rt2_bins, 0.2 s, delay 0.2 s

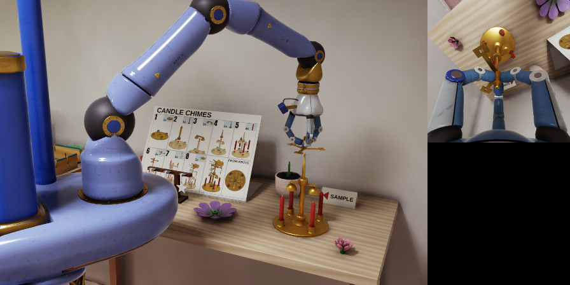R 601 -61 245, -2 1 -100, 47 88 0, 9, tips 0 -15 132, 10 5 132, -10 6 132. Base. Camera -286 -985 598, 52 81 -27, 85 -53 1

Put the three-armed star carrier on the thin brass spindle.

0 128 128 128 128 128 128 255 128 128 128 128 128 128 128 127 127 128 128 128
